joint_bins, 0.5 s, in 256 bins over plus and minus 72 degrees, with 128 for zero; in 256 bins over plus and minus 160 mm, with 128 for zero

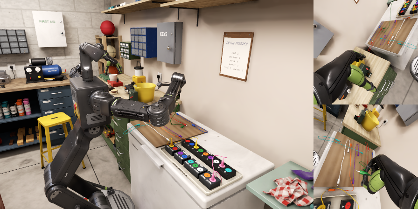R joints 88 60 -68 101 106 -76 -27, 472 -218 244, 6 -3 -100, 37 93 -1, 1, tips 18 35 106, 19 56 108, 6 45 63, -10 43 56, -22 42 51. L joints 97 94 -47 111 114 -99 -2, 300 399 367, -1 0 -100, -87 49 1, 96, tips 15 12 123, 21 -106 124, 4 -106 125, -13 -107 122, -28 -104 102. Torso joints 427. Base. Camera -200 -1198 686, 46 82 -34, 87 -49 0

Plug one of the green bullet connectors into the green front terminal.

114 161 133 138 124 142 108 0 128 128 128 128 128 128 128 128 128 128 128 128 128 128 128 128 128 128 128 128 128 128 255 128 128 128 128 128 128 128 128 128 128 128 128 128 128 128 128 128 128 128
